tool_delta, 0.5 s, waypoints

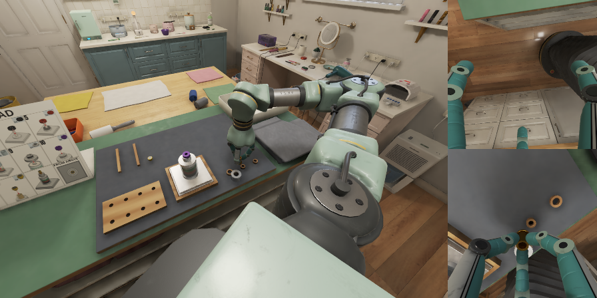R 57 470 424, 0 100 0, 69 0 -73, 13, tips 0 -14 147, 12 7 146, -13 7 147. L -491 290 -139, 0 100 0, 63 0 77, 142, tips 0 82 147, 71 -41 147, -71 -41 147. Base. Head -51 45. Camera 552, 0 71 71, 100 0 0

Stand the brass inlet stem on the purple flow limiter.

R409448427499499429487t500508496i491494495m510493495 L501500500 B500500500
